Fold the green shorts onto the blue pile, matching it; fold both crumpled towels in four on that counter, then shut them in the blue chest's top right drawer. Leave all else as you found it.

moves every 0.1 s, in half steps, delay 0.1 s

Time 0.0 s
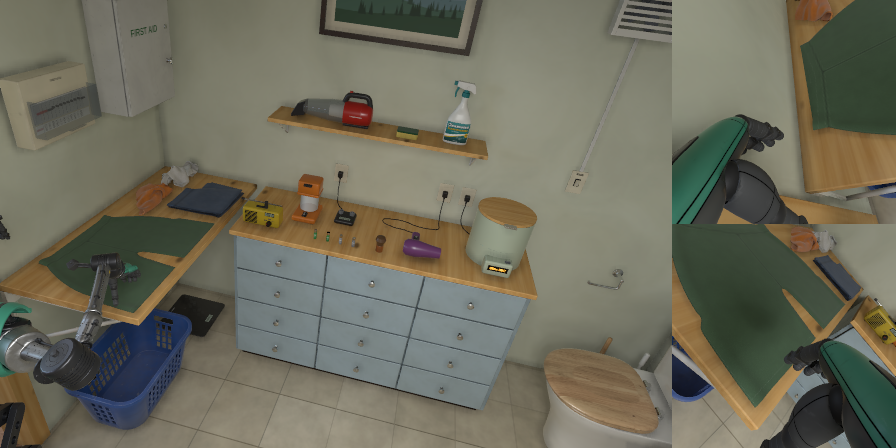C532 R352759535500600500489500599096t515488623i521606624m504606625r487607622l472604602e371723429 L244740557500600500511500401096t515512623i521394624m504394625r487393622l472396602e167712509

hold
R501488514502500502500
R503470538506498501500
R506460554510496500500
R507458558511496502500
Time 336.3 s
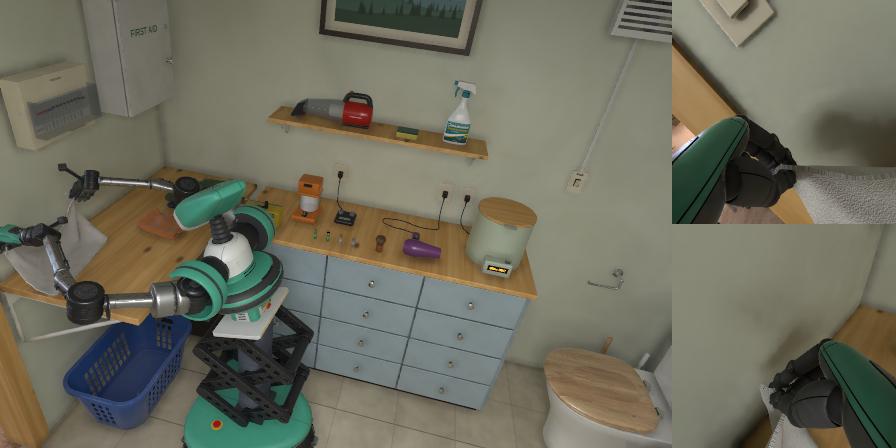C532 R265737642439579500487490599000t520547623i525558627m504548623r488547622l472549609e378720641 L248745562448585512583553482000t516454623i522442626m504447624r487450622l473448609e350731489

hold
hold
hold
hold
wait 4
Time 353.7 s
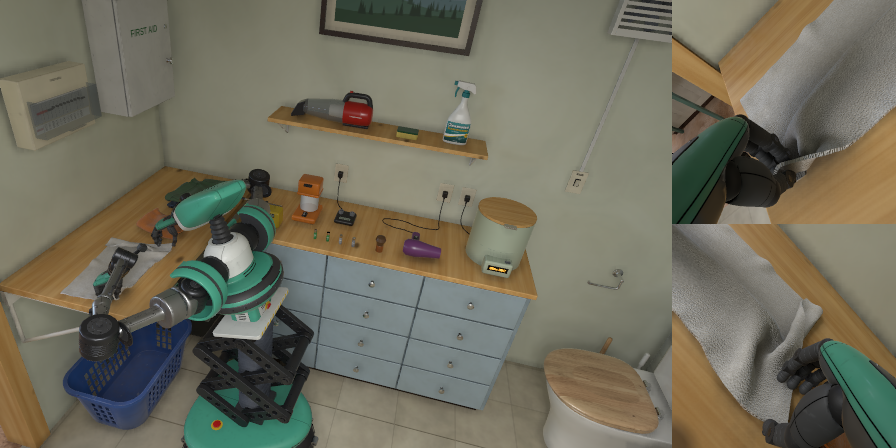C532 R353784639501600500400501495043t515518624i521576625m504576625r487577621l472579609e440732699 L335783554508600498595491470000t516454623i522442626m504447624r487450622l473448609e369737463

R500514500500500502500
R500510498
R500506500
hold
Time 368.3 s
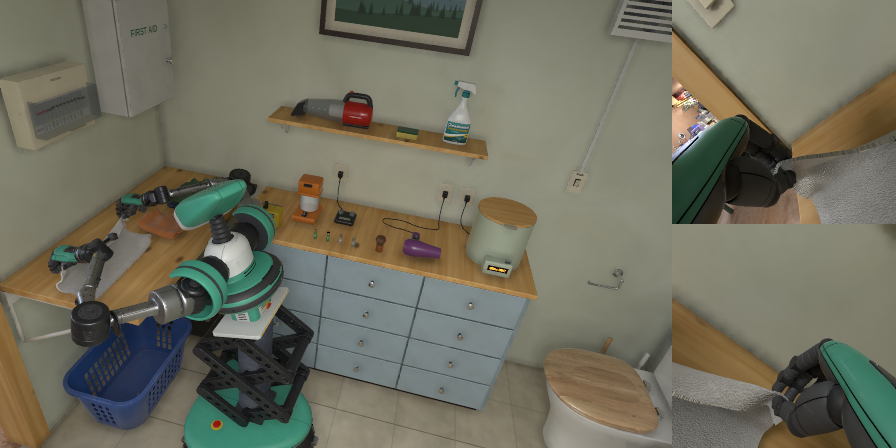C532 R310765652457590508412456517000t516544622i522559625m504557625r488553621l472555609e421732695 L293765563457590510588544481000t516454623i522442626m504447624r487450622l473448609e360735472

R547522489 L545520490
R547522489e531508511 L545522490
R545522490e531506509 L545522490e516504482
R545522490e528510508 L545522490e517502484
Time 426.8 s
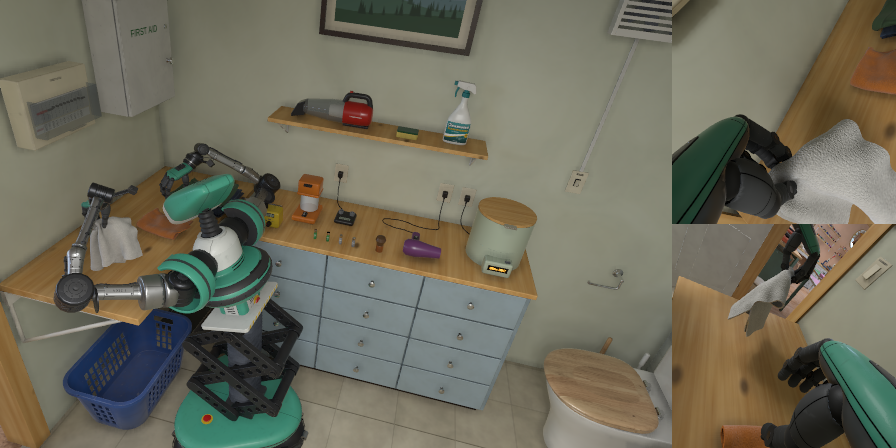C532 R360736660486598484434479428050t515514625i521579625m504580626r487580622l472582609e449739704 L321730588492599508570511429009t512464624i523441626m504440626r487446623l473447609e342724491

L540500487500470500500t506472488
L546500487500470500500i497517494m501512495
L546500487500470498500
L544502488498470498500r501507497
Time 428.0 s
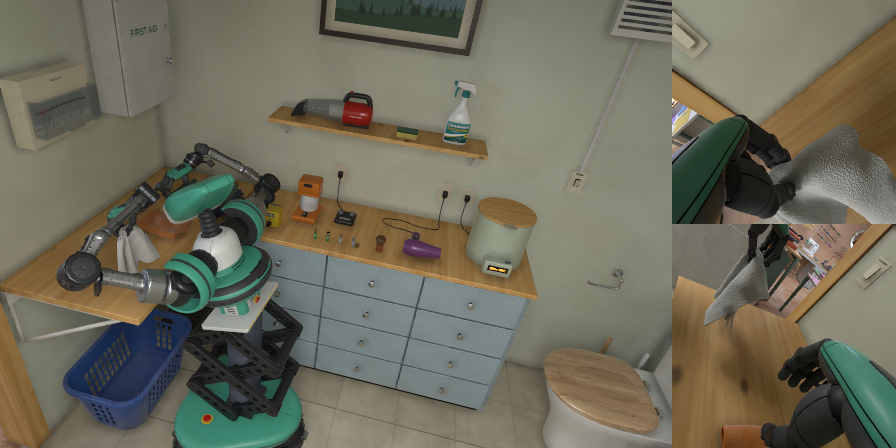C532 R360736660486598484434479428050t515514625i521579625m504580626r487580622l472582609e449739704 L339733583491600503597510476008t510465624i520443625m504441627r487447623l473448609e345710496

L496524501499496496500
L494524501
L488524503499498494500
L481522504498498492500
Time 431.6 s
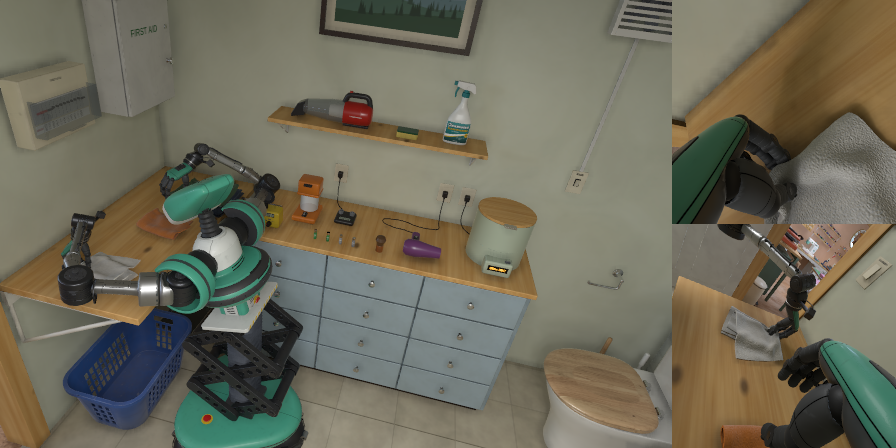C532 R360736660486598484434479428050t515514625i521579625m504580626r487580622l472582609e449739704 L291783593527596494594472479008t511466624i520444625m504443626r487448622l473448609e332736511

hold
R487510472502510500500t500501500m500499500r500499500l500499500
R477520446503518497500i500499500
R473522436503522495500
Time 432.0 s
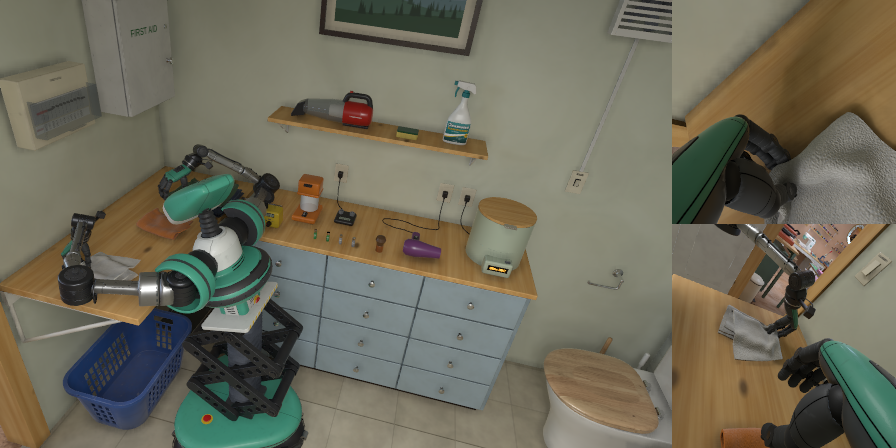C532 R358738654486598487429481433049t515515625i521579625m504579626r487579622l472581609e447738705 L291783593527596494594472479008t511466624i520444625m504443626r487448622l473448609e332736511

R474524438503524495500t500501500
R472526441503524495500
R473526443503522497500m500499500r500499500l500499500
R473526445503522497500i500499500e456482498
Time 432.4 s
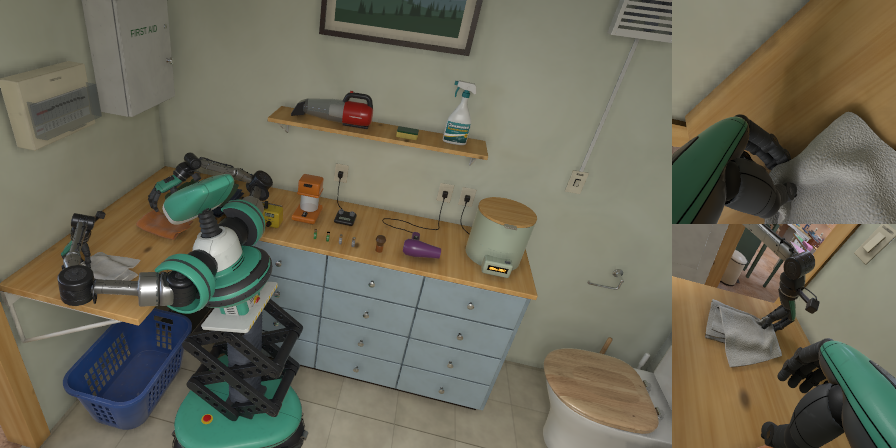C532 R351745640488599492416486447048t515515625i521578625m504578626r487579622l472581609e437736705 L291783593527596494594472479008t511466624i520444625m504443626r487448622l473448609e332736511

R473528447502524498500t500501500l500499500e452476495
R474528450502524498500
R475530454503522495500m500499500r500499500l500499500
R474530457503520495500i500499500
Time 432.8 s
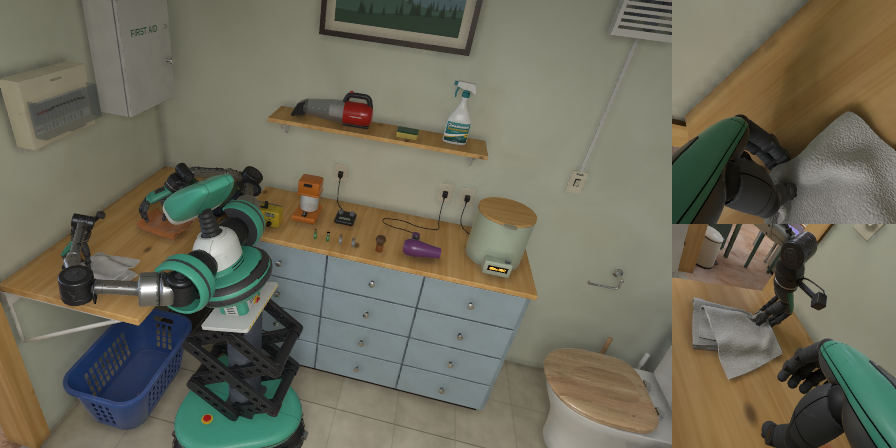C532 R345751629491599496408490462046t515516625i521578625m504577626r487578622l472580609e425731704 L291783593527596494594472479008t511466624i520444625m504443626r487448622l473448609e332736511

R473532455501516496500t500501500
R474532457501516496500
R475532461501516496500m500499500r500499500l500499500
R475534463501514496500i500499500
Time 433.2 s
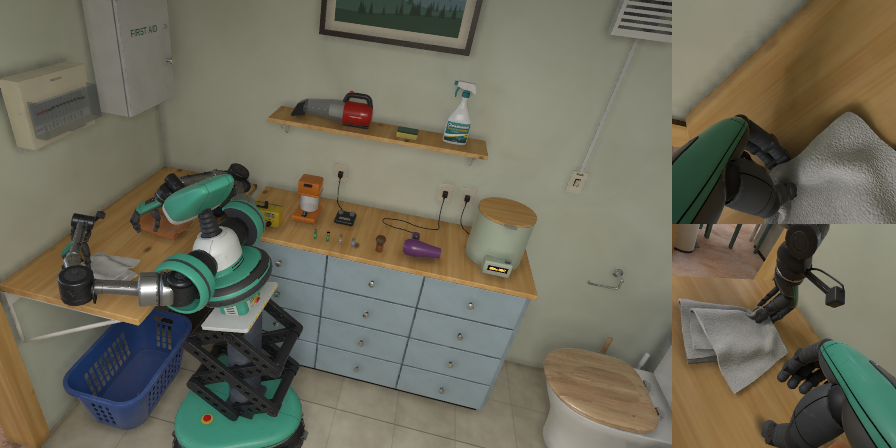C532 R340759620494600498404494474045t515517625i521577625m504577626r487577622l472579609e411728701 L291783593527596494594472479008t511466624i520444625m504443626r487448622l473448609e332736511

R474536465501516496500t500501500e445486476
R474536465501516496500
R474536467501516496500m500499500r500499500l500499500
R474538469501514496500i500499500
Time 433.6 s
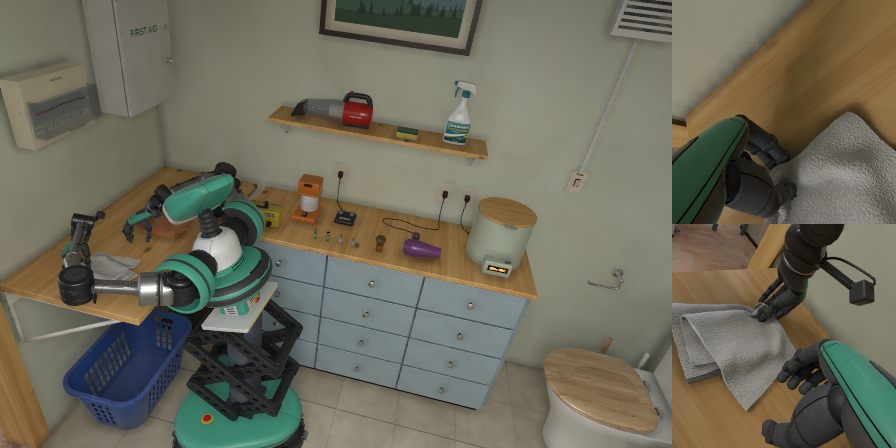C532 R335766614498600499401497484044t515518625i521576625m504576626r487577622l472579609e399726695 L291783593527596494594472479008t511466624i520444625m504443626r487448622l473448609e332736511

R475536473501514496500
R486522485
R497508495
hold
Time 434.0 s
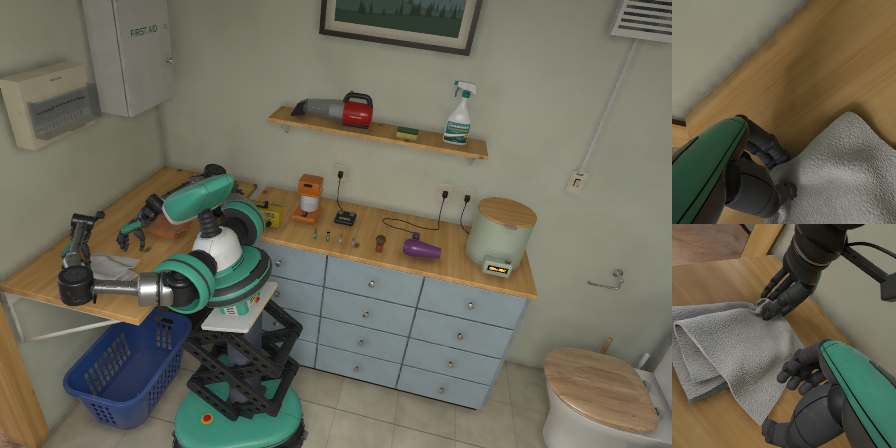C532 R331771610500600500400500490043t515518625i521575625m504575626r487576622l472578609e393727691 L291783593527596494594472479008t511466624i520444625m504443626r487448622l473448609e332736511

R502498500500500500500
R500498500
R498502500
R498516498
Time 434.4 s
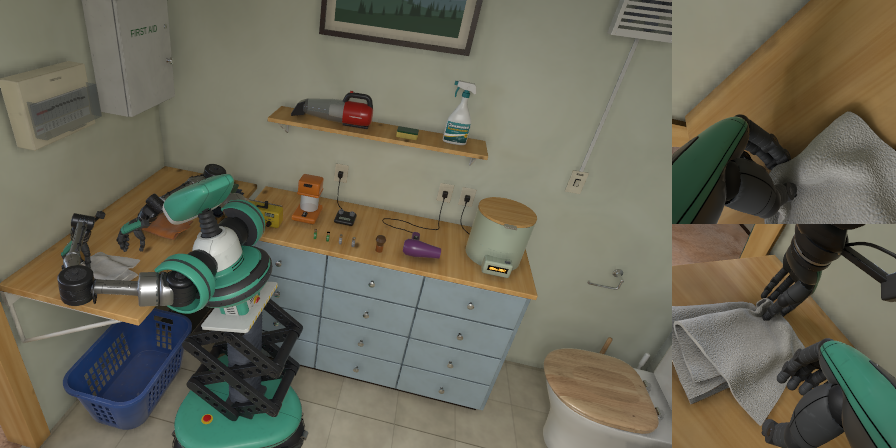C532 R331771610500600500400500490043t515518625i521575625m504575626r487576622l472578609e393727691 L291783593527596494594472479008t511466624i520444625m504443626r487448622l473448609e332736511

R495532495
R493538495
R493538497
R495530497e496506499
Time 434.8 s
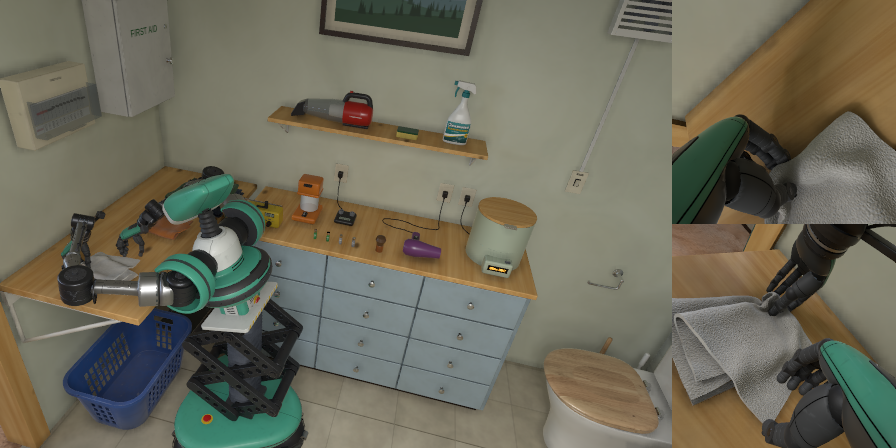C532 R330780609500600500400500490043t515518625i521575625m504575626r487576622l472578609e391730690 L291783593527596494594472479008t511466624i520444625m504443626r487448622l473448609e332736511

R498526498
R500520498
R500518500
R500514500
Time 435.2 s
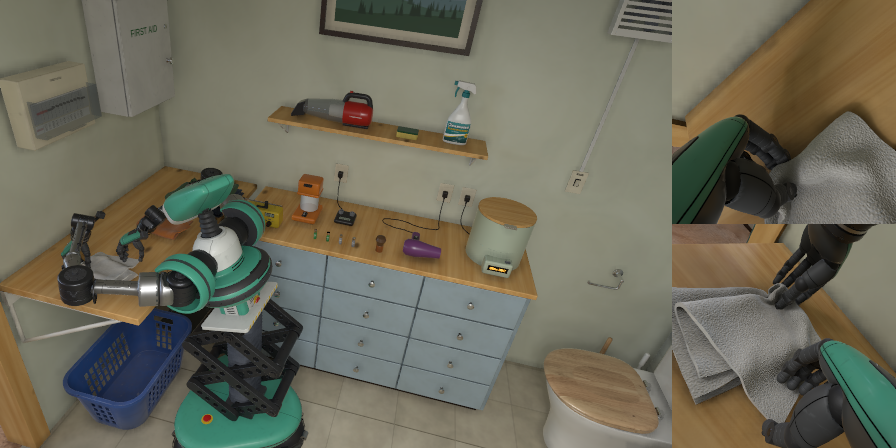C532 R330784609500600500400500490043t515518625i521575625m504575626r487576622l472578609e390731690 L291783593527596494594472479008t511466624i520444625m504443626r487448622l473448609e332736511

R500512500
R500510500
R500506500
R502504500
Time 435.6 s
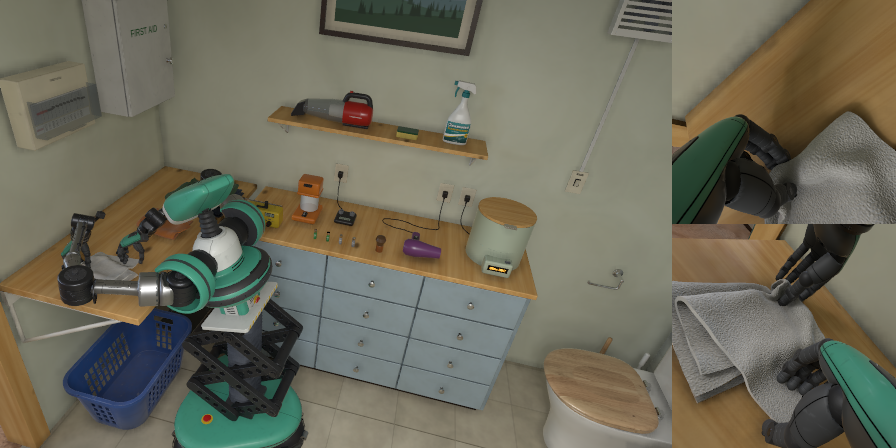C532 R329786609499600500400499490042t515518625i521575625m504575625r487576622l472578609e390732690 L291783593527596494594472479008t511466624i520444625m504443626r487448622l473448609e332736511

hold
R500504500
hold
Rt500503500i500498500m500499500r500498500l500498500
Rt500505499r500493500l500493500
Rt500502500i500498500m500498500r500497500l500498500
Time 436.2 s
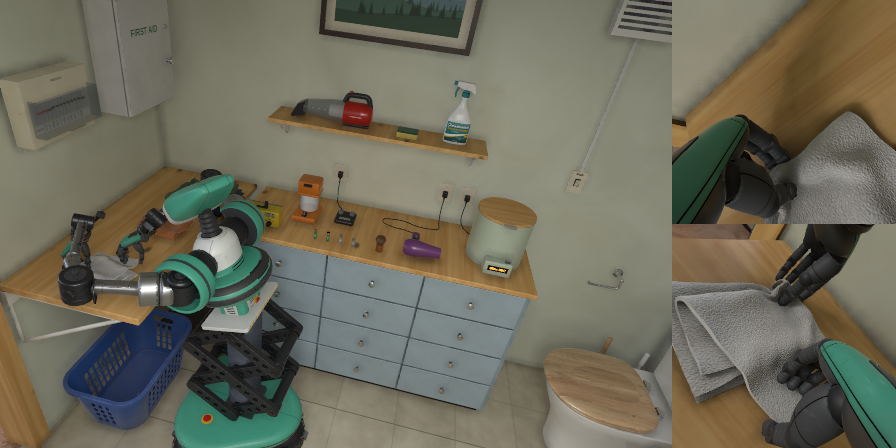C532 R329786609499600500400499490039t515520624i521574625m504575625r487573622l472575609e390733690 L291783593527596494594472479008t511466624i520444625m504443626r487448622l473448609e332736511

Rt500503500i500498500m500499500r500496500l500496500
Rt500510498i500494499m500497499r500497500l500497500
Rt500501500i500499500m501500500r500499500l500499500
Rt500507499i500495499m500498500r500498500l500498500
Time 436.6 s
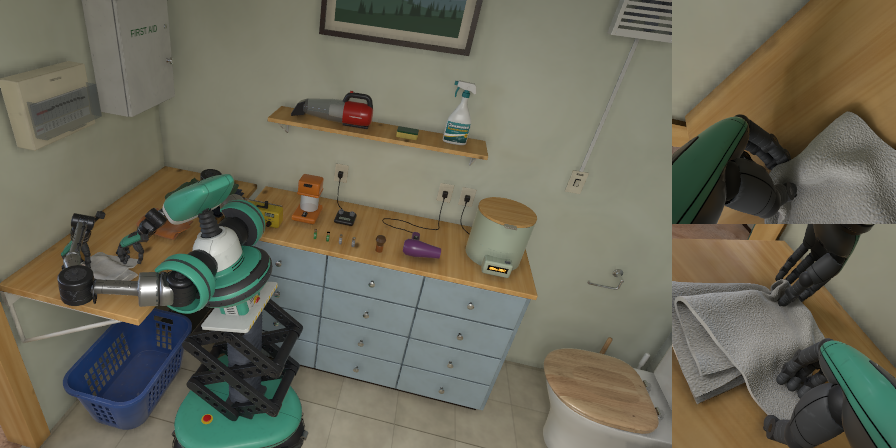C532 R329786609499600499400499490030t515527623i521571625m504573624r487569622l472571609e390733690 L291783593527596494594472479008t511466624i520444625m504443626r487448622l473448609e332736511

Rt501511498i500493499m500496500r500498500l500498500
Rt501515496i500491498m500495499r500497500l500497500
Rt501514496i500490498m500494499r500497500l500497500
Rm500495500r500496500l500496500
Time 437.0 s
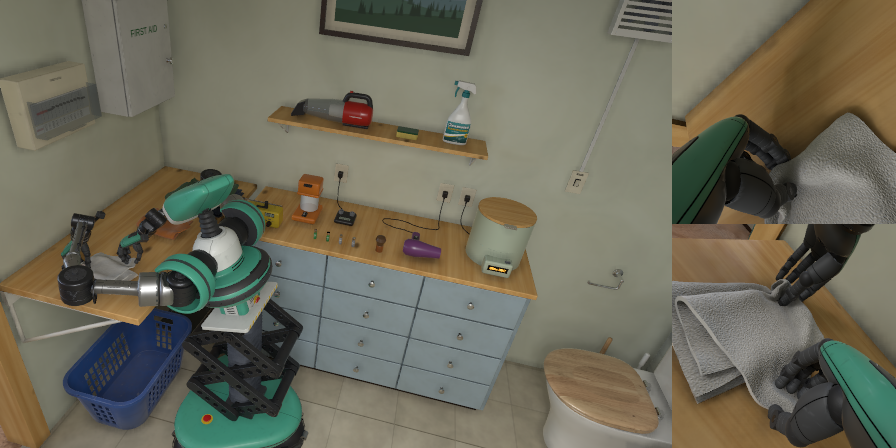C532 R329786609499600499400499490011t516540620i521563624m504568624r487566622l472569609e390733690 L291783593527596494594472479008t511466624i520444625m504443626r487448622l473448609e332736511

Rt500504499l500496500
Rt500503499i500496499m500497500r500497500l500497500
Rt500503500i500496500m500497500r500497500l500497500
Rt500505499i500495499m500497500
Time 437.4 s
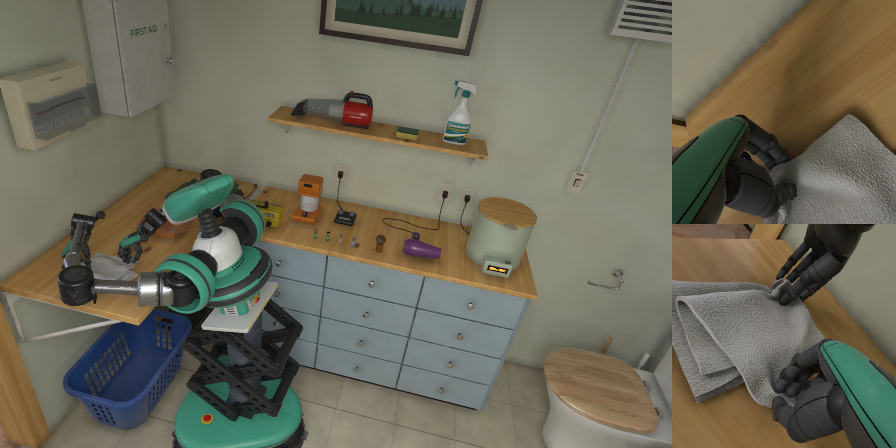C532 R329786609500600500400499490005t517542620i521561624m504564624r487562622l472564609e390733690 L291783593527596494594472479008t511466624i520444625m504443626r487448622l473448609e332736511

Rt500507498i500493499m500497500r500498500l500498500
Rt501508497i500492498m500496499r500497500l500497500
Rt501508497
Rt500509497i499492498m500496500r500498500l500498500
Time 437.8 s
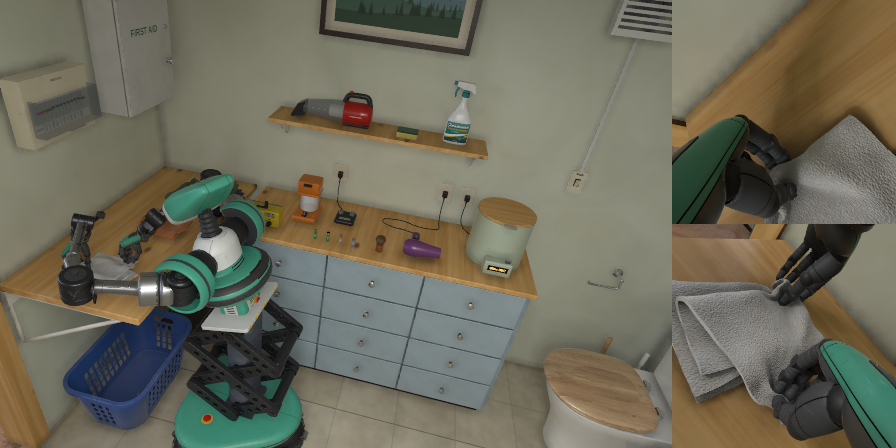C532 R329786609499600500400499490000t517544621i521560624m504559624r487558622l472560609e390733690 L291783593527596494594472479008t511466624i520444625m504443626r487448622l473448609e332736511

Ri499491498m500497500l500498500
Rt501510496i499490497m500497500r500498500
Rt501511495i500489496m500497499r500498500l500498500
Rt501512495m500497499r500498500l500498500
Ri500489497
Rr500499500
Rm500497499r500499500l500499500
Rt501513495i499488496r500498500
Rl500499500
Rl500499500
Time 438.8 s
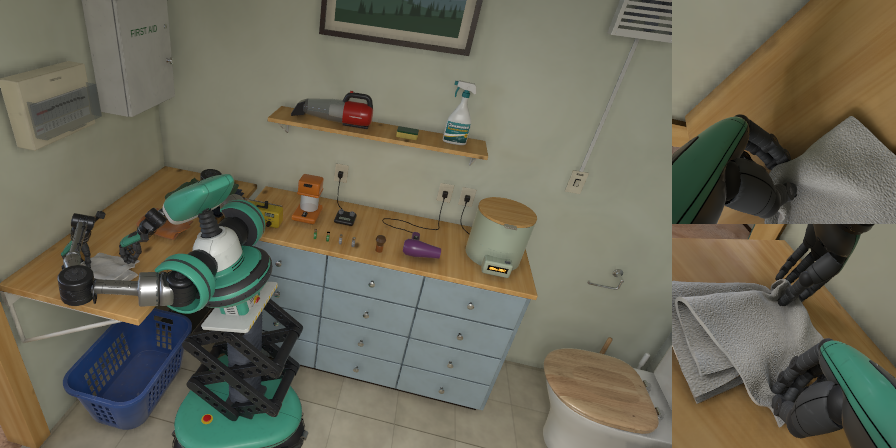C532 R329786609499600499400499490000t517545622i521559625m504556623r487554622l472556609e390733690 L291783593527596494594472479008t511466624i520444625m504443626r487448622l473448609e332736511

Rt501513494m501497499r500499500l500498500
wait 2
R502494498
R501486496
R500482492i499487495
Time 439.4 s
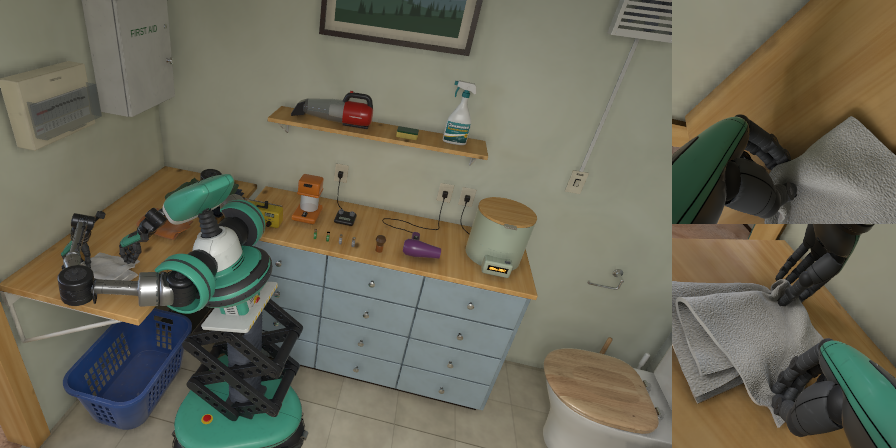C532 R329785609500600500400500490000t517545622i521559625m505556623r487553622l472555609e390732690 L291783593527596494594472479008t511466624i520444625m504443626r487448622l473448609e332736511

R498478492
R498478490
R500480490
R497480488
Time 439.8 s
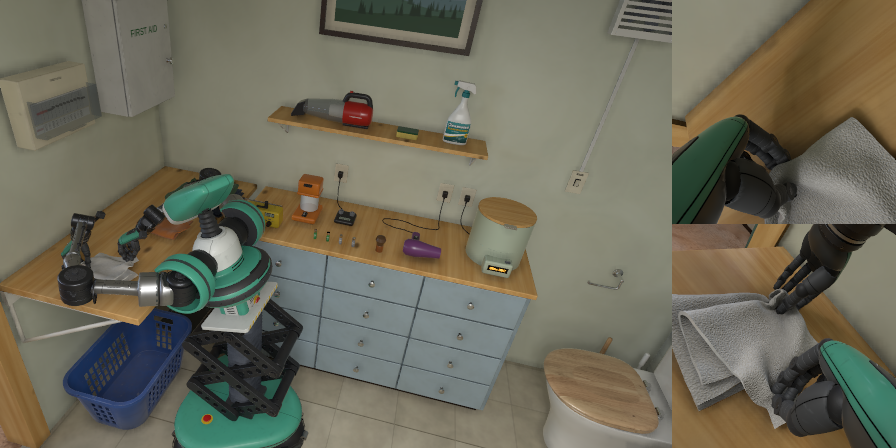C532 R329780606500600500400500490000t517545622i521558625m505556624r487553622l472555609e388730688 L291783593527596494594472479008t511466624i520444625m504443626r487448622l473448609e332736511

R497480486500498500500
R498480484500496500500
R498482482500496500500e491484488
R499482478500496500500
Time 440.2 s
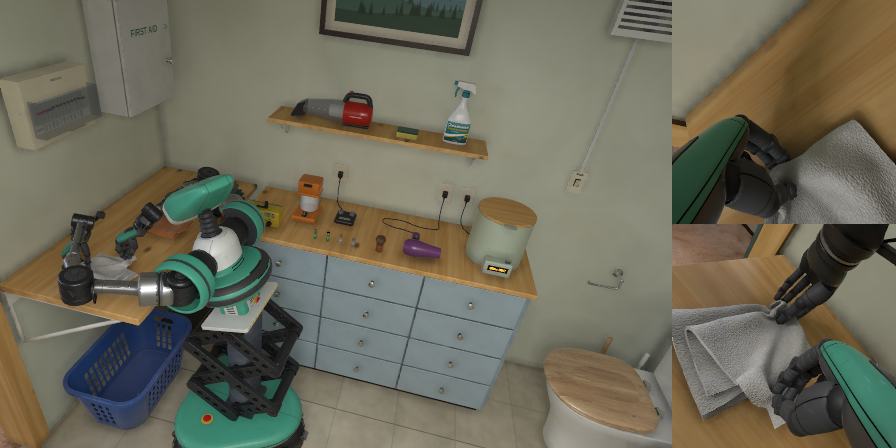C532 R329776604500600500401500489000t517545622i521558625m505556624r487553622l472555609e386727686 L291783593527596494594472479008t511466624i520444625m504443626r487448622l473448609e332736511

R499480476500496500500
R499480476500496500500
R498482474500496500500t501513494
R498482472500496500500
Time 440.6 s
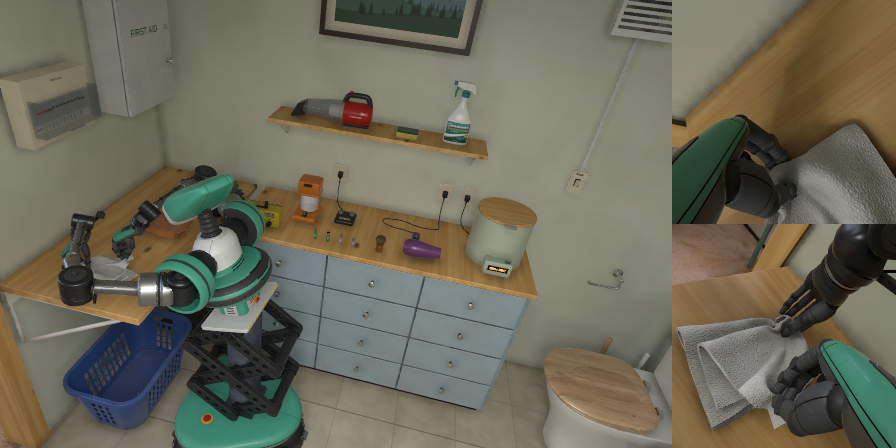C532 R328772598500600500401500485000t517545622i521558625m505556624r487553622l472555609e383725682 L291783593527596494594472479008t511466624i520444625m504443626r487448622l473448609e332736511

R498484472500496500500
R498490482
R501496494
hold
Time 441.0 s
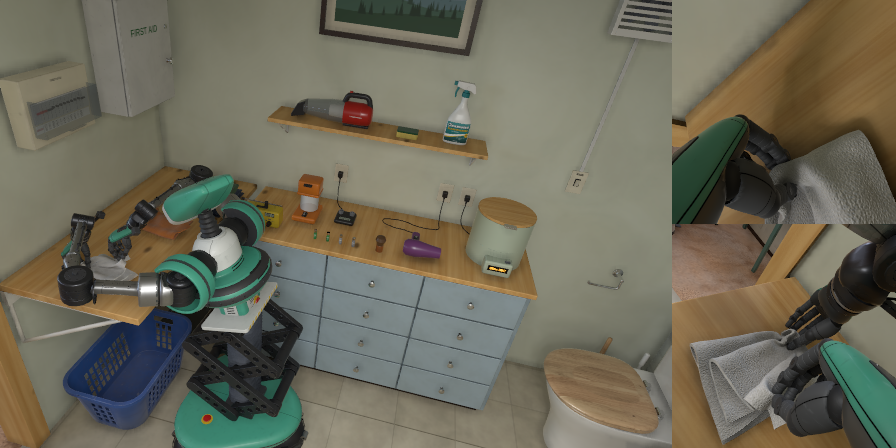C532 R328770594500600500401500484000t517545622i521558625m505556624r487553622l472555609e381724679 L291783593527596494594472479008t511466624i520444625m504443626r487448622l473448609e332736511

hold
hold
Lt506476491i500510496m500508496r501502499l500498500
Lt505489497i500503499m500502498r501496499l499494500
L498500500t504501500i500495501m500496499r501492499l500489500
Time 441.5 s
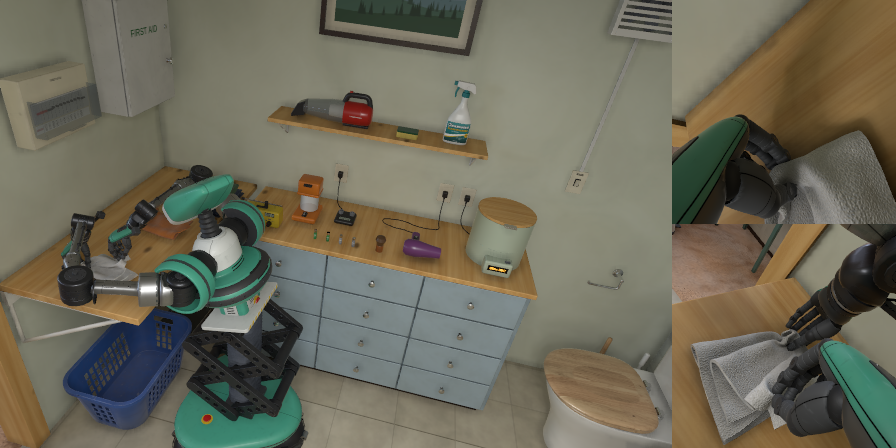C532 R328770594500600500401500484000t517545622i521558625m505556624r487553622l472555609e381724679 L291783593527596494594472479011t512467625i521442625m504441626r488445622l472444609e332736511

L496498501t504499500i500497501m500499499r500493500l500493500
Lt504504500i500493500m500494499r500489500l500492500
L497496503t503500499i500497499m500498499r500496500l500497500
L494490501500500502500t502505499i500492499m500493499r500493500l500493500
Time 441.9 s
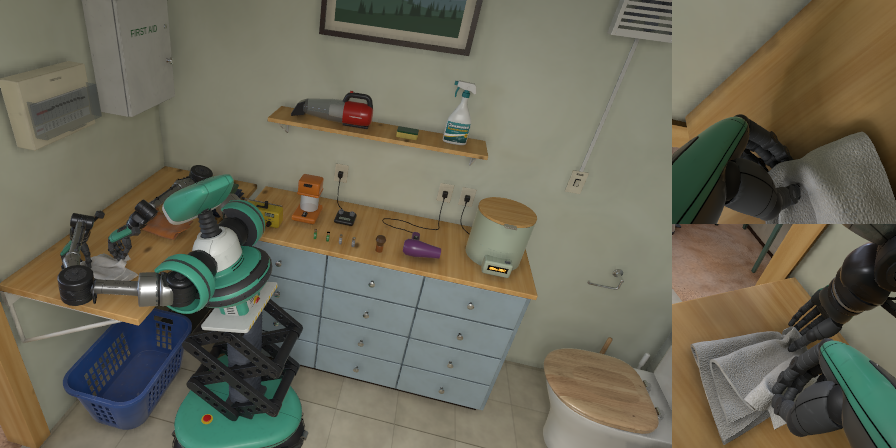C532 R328770594500600500401500484000t517545622i521558625m505556624r487553622l472555609e381724679 L290783594527596494594472479021t515471624i521436625m504436625r488436621l472435609e332736512

L494482501501500504500t502502499i500498500m500498500r500499500l500497500
L496474501501500506500t501507499i500495500m500494500r500494500l500493500
L496466501501502506500i500498500m500497500r500496500l500496500
L495462497501506506500t500509500i500492500m500492500r500491500l500491500
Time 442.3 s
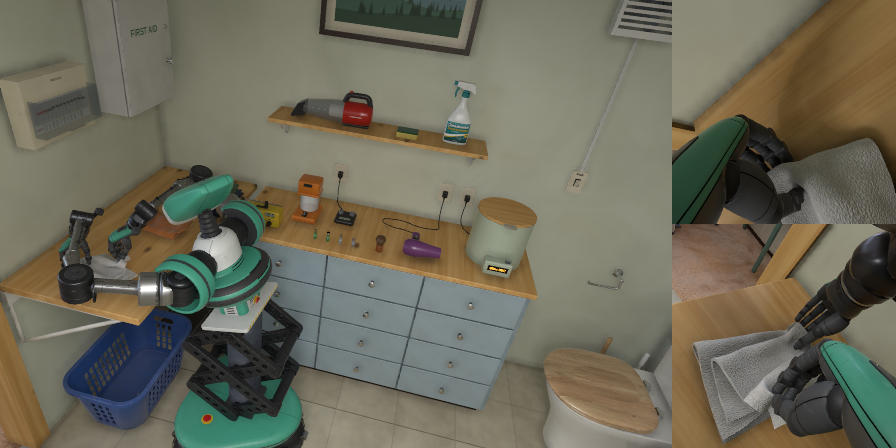C532 R328770594500600500401500484000t517545622i521558625m505556624r487553622l472555609e381724679 L289778594524597495595476479032t516477624i521431625m504430625r488430621l472428609e332734512

L494460491501510506500t499503500i500496500m500497500r500496500l500496500
L494458483501512506500t499503501i500495500m500495500r500495500l500495500e508484480
L495454479501512506500e509480477
L496456474503512505500e510484473
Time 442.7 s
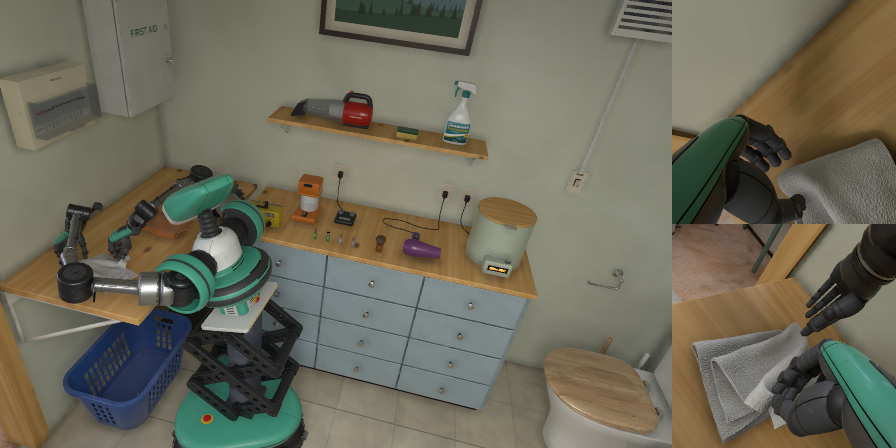C532 R328770594500600500401500484000t517545622i521558625m505556624r487553622l472555609e381724679 L287767590518598494593481469043t516482624i521424625m504424625r488424621l472422609e333730508

L495460468503512505500i500499500
L495464460503518505500
L499468451503524505500
L502468438503528505500
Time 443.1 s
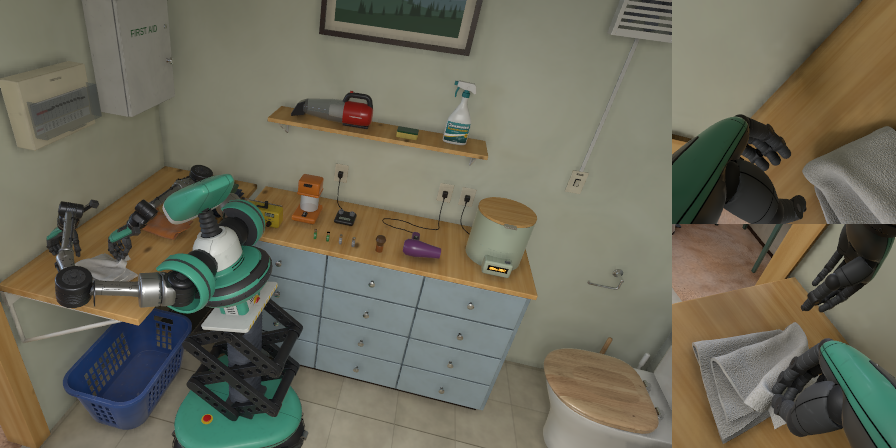C532 R328770594500600500401500484000t517545622i521558625m505556624r487553622l472555609e381724679 L286761582513599494589485458044t515482625i521424625m504424625r488423621l472422609e336730499

L508470428503528505500
L510474420503526505500
L512478417503526505500
L512482419503528505500
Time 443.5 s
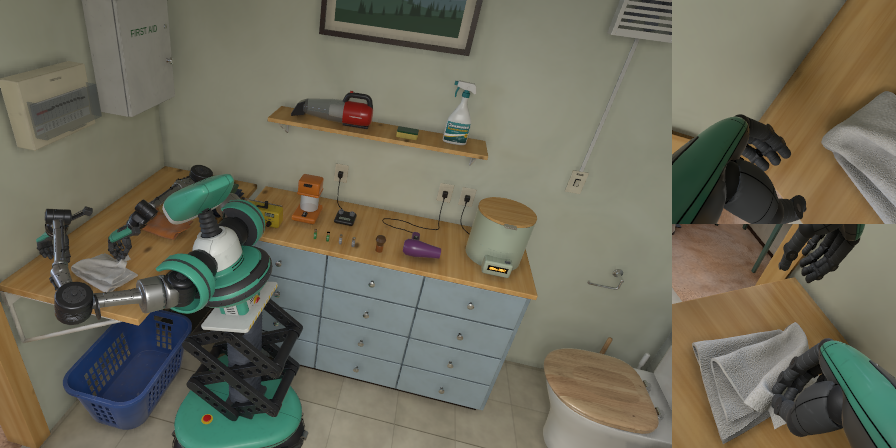C532 R328770594500600500401500484000t517545622i521558625m505556624r487553622l472555609e381724679 L288754563507600495577492437044t515482625i521424625m504424625r488423621l472422609e344733484

L513488423503528503500e544508443
L513494429502528502500
L514496435502528502500
L514500437502526502500
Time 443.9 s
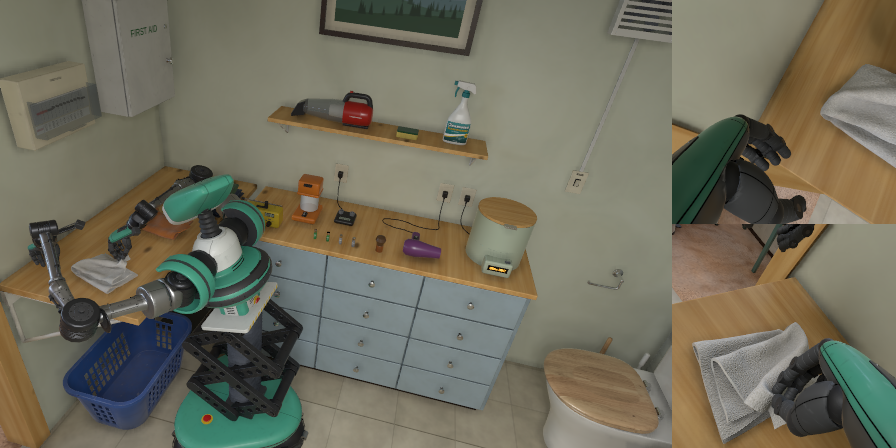C532 R328770594500600500401500484000t517545622i521558625m505556624r487553622l472555609e381724679 L290753549504600496564494424044t515482625i521424625m504424625r488423621l472422609e353735473

L514500437502526502500
L516500437502528502500
L517500439502528502500
L517500441502526502500
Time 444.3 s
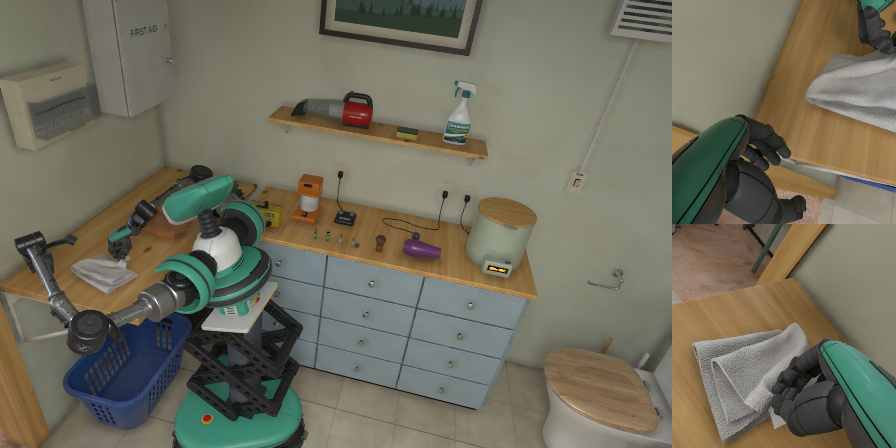C532 R328770594500600500401500484000t517545621i521558625m505556624r487553622l472555609e381724679 L294753536501600498547497412044t515482625i521424625m504424625r488423621l472422609e362738466

L518498443502526500500
L520498444502528500500
L519500448502526502500
L511500469502516500500
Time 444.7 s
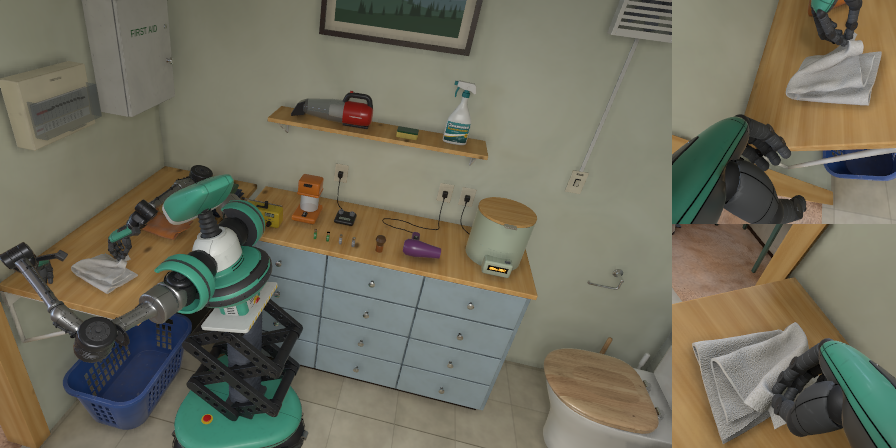C532 R328770594500600500401500484000t517545621i521558625m505556624r487553622l472555609e381724679 L298753524499600500529500404044t515482625i521424625m504424625r488423621l472422609e368739462

hold
L500500500500500500500
hold
L502498500
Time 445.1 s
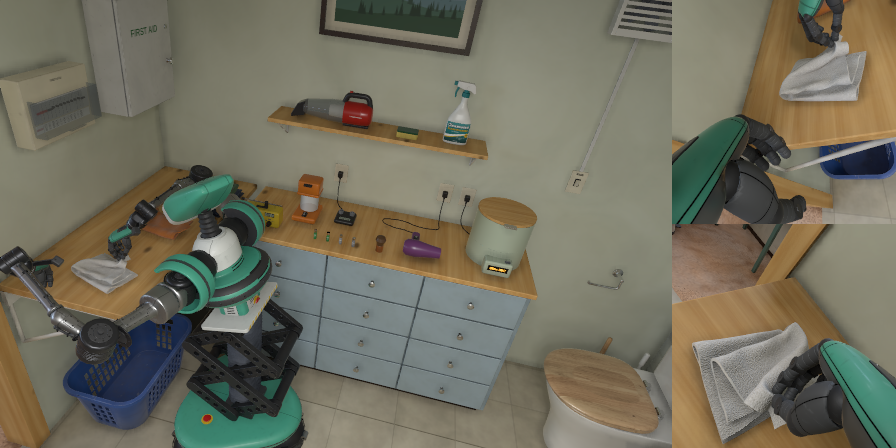C532 R328770594500600500401500484000t517545621i521558625m505556624r487553622l472555609e381724679 L298753522500600500526500404044t515482625i521424625m504424625r488423621l472422609e368739462

hold
hold
R493488497
R485476495
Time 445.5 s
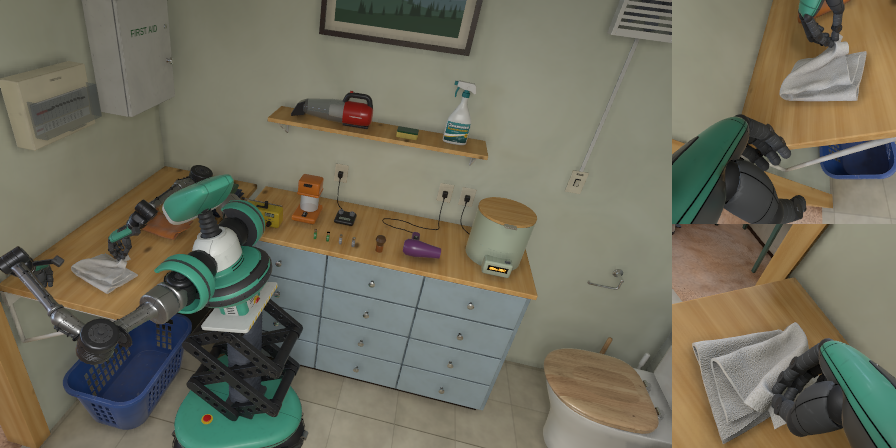C532 R327768593500600500401500484000t517545621i521558625m505556624r487553622l472555609e381724679 L299753522500600500527500404044t515482625i521424625m504424625r488423621l472422609e368739462

R482472492 L500500500
R485474489
R485476489
R485478489e494482483
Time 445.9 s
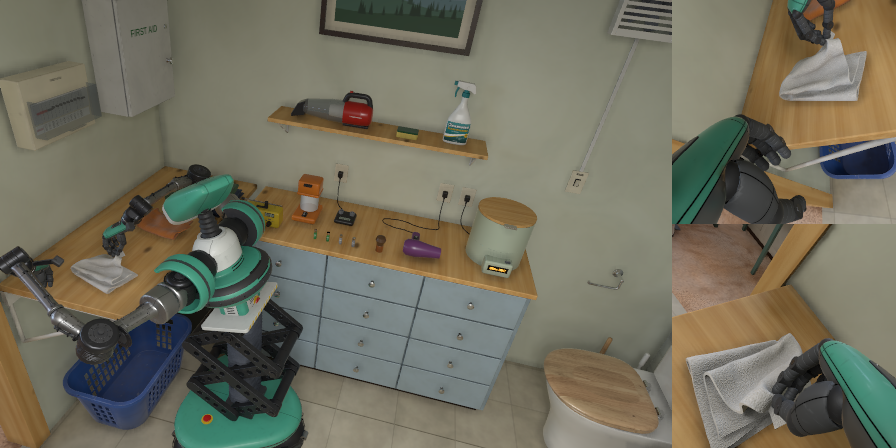C532 R323763591500600500401500484000t517545621i521558625m505556624r487553622l472555609e379722676 L299753522500600500527500404044t515482625i521424625m504424625r488423621l472422609e368739462

R485478487e494484485
R484480485
R486484483
R486482483
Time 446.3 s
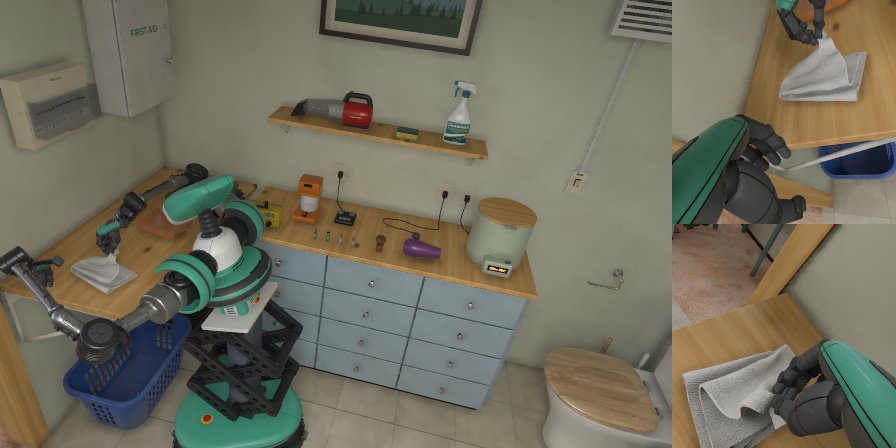C532 R320759588500600500401500484000t517545621i521558625m505556624r487553622l472555609e377719672 L299753522500600500527500404044t515482625i521424625m504424625r488423621l472422609e368739462

R485482481
R487484478
R486486476
R486486476
